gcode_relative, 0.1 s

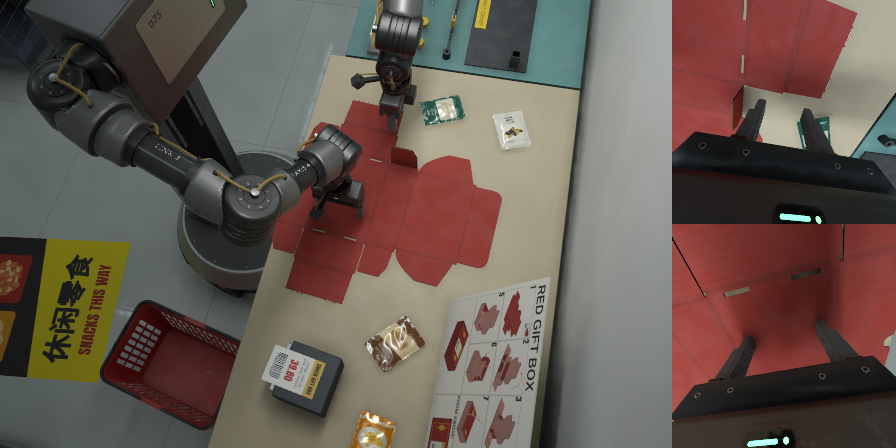R 468 -67 15, 0 0 -100, -98 -19 0, 85. L 493 178 92, 1 0 -100, -18 98 0, 50. Base. Camera 838 -539 1288, -26 31 -91, 88 47 -9

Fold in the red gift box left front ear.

T1 G91 G1 X0.0 Y0.0 Z0.0 A0.0 B0.0 C0.0 S85.0
T2 G91 G1 X-22.0 Y1.8 Z-6.6
